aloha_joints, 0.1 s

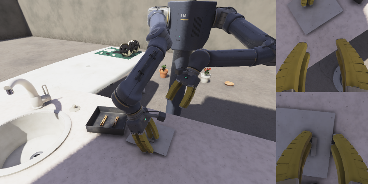R joints 83 -5 121 35 -63 -91 104, 789 -250 17, 5 40 -92, 93 -35 -10, 48. L joints 74 13 -92 100 69 -72 -113, 598 -134 94, 39 -43 -82, -74 -67 0, 65. Camera 1198 -276 498, -86 -6 -50, -7 100 1
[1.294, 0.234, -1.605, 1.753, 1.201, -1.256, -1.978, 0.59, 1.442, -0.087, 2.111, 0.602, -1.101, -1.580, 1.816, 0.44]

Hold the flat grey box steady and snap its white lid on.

[1.294, 0.234, -1.605, 1.752, 1.201, -1.256, -1.978, 0.58, 1.434, -0.086, 2.110, 0.596, -1.100, -1.573, 1.814, 0.41]
